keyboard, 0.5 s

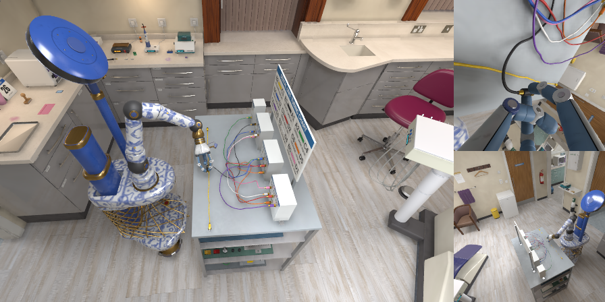R -95 1005 736, 25 69 -67, 2 -70 -71, 18, tips 0 29 101, 10 0 146, -11 1 147. Base. Camera 1968, 1 75 66, 100 -2 0

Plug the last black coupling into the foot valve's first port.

> d6 r10 w88 i1 q13 l4 x15
